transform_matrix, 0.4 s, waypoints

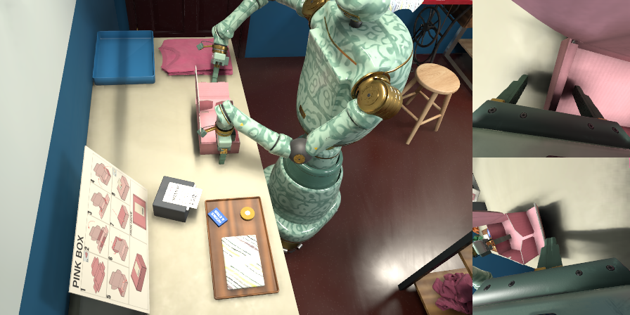R 439 -292 58, 26 56 -79, -10 -79 -60, 0. L 487 56 15, 5 0 -100, -11 -99 0, 89. Base. Camera 746 896 1123, -22 -57 -79, -97 24 10
right matrix: 0.960 -0.100 0.263 0.439 -0.236 -0.794 0.560 -0.292 0.153 -0.600 -0.785 0.058; gripper: 0.000
left matrix: 0.993 -0.109 0.045 0.487 -0.109 -0.994 -0.002 0.056 0.045 -0.003 -0.999 0.015; gripper: 0.089
base: 0.000 0.000 0.000

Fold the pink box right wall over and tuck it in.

right matrix: 0.956 -0.087 0.279 0.444 -0.261 -0.681 0.684 -0.267 0.131 -0.727 -0.674 0.039
left matrix: 0.994 -0.100 0.052 0.486 -0.102 -0.994 0.029 0.056 0.049 -0.034 -0.998 0.005; gripper: 0.090
